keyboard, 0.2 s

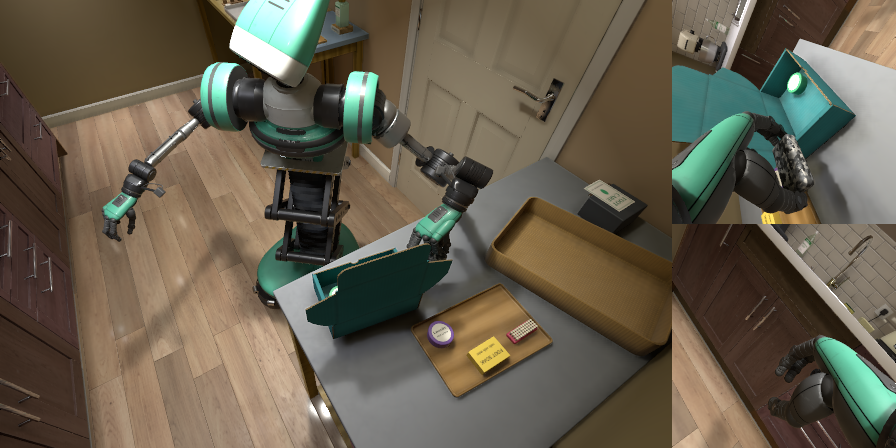R -721 910 747, -22 95 -23, -49 -31 -81, 27, tips 15 26 125, 24 68 125, 6 68 125, -10 40 66, -22 39 59. L 217 726 516, 14 94 -31, 93 -2 37, 70, tips 15 -3 125, 24 -88 125, 6 -88 125, -10 -42 56, -22 -41 51. Base. Camera 1693, -2 76 65, 100 2 0

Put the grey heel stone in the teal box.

R> x1 L> a40 f4 s22 x15
